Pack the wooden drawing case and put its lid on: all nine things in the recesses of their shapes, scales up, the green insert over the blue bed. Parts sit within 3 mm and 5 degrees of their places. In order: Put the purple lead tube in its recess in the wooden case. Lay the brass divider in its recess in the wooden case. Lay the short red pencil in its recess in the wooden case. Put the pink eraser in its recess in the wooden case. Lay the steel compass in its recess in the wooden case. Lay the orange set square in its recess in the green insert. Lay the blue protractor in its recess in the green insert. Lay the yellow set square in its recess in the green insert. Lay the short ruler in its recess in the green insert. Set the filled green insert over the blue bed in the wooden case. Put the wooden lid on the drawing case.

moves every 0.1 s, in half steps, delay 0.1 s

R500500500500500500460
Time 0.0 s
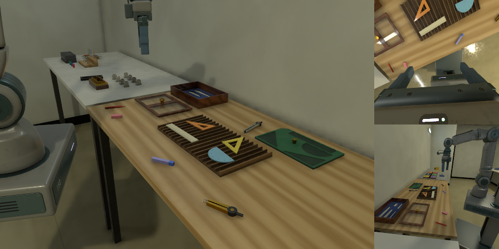C524 R471533460500600501521501402110e401456409

R500504497500500500460
R504512493500502500460
R510536477500508500460
R519564460500514500460
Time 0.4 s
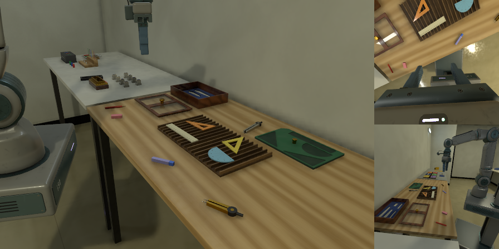C524 R472535459500600501520501402052e401456409

R525590445500522500488
R528606437500528500500
R530614433500534500500
R531614431500538500500
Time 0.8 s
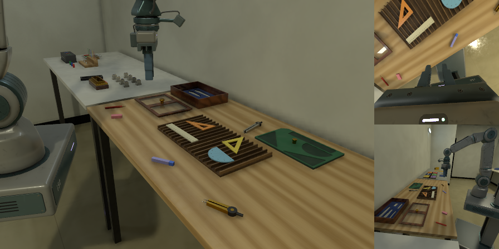C524 R476551450500600501507501400025e406456409

R528616434500538500500
R527618439498538499500
R526618443498536499500
R522618450498530499500
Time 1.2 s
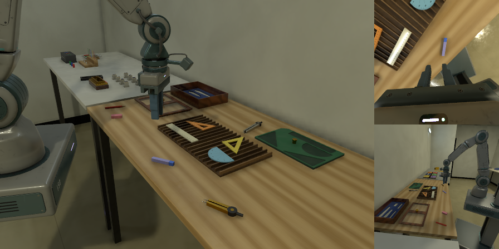C524 R482575436500600501480500402025e419459412

R516602464500522500500
R510578479500514500500
R505548491500508500500
R501528498
